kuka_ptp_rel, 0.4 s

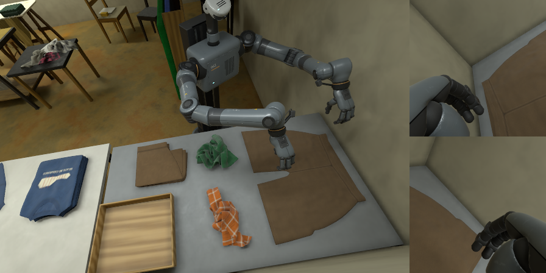R joints 81 49 -54 67 -123 81 -133, 720 -163 253, -1 -1 -100, 96 -28 -1, 47, tips 16 15 123, 26 79 125, 6 79 124, -16 80 121. L joints 63 45 -34 83 56 -81 23, 721 187 259, -1 0 -100, -96 26 1, 48, tips 17 -15 124, 26 -79 124, 6 -79 124, -16 -80 121. Torso joints 609. Base. Camera 871 -584 999, -50 26 -82, 58 80 -10

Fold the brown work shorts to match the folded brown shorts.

R: PTP_REL {A1 -0.04, A2 0.17, A3 0.04, A4 0.27, A5 0.04, A6 0.05, A7 0.09}
R: GRIP(47.4)
L: PTP_REL {A1 -0.05, A2 0.07, A3 0.04, A4 0.25, A5 -0.02, A6 -0.09, A7 0.12}
L: GRIP(47.8)
SET_base({forward 106.6, left -4.6, turn_left -5.17})
